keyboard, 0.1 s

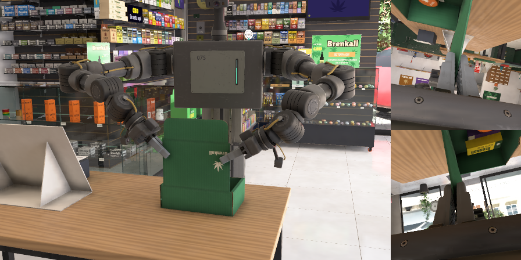R -94 312 1280, 70 67 -24, 32 0 95, 5. L 86 316 1218, -81 50 30, -34 0 -94, 6. Base. Camera 494, 0 18 98, 100 1 0

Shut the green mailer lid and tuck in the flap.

R> z40 L> x5
